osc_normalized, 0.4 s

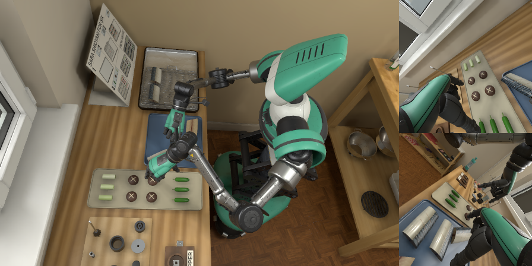R 518 62 97, 19 13 -97, 8 99 15, 72, tips 15 -12 123, 16 106 123, 6 44 74, -10 40 66, -21 39 59. L 562 252 159, -15 5 -99, -97 -21 13, 71, tips 15 12 123, 15 -105 124, 6 -44 74, -10 -40 66, -22 -39 59. Base. Camera 559 724 1191, -12 -53 -84, -99 3 12

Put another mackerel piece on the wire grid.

[-0.022, 0.048, -0.087, -0.148, 0.248, -0.230, -0.50, 0.000, 0.000, 0.000, 0.000, 0.000, 0.000, 0.000, 0.000, 0.000, 0.000, 0.000, 0.000, 0.000, 0.000, 0.000, -0.010, 0.106, -0.035, 0.361, -0.036, 0.047, -0.49, 0.000, 0.000, 0.000, 0.000, 0.000, 0.000, 0.000, 0.000, 0.000, 0.000, 0.000, 0.000, 0.000, 0.000, 0.000, 0.000, 0.000, 0.000]
